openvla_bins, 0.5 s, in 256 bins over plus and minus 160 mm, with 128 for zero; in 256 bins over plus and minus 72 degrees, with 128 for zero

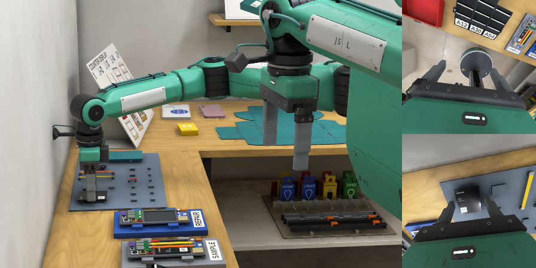R -272 140 1661, -1 96 29, -12 -29 95, 72. L 128 24 1024, -1 96 29, -28 -28 92, 110. Camera 649, 1 -96 -29

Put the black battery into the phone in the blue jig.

128 131 129 128 128 128 125 128 128 128 128 128 128 255
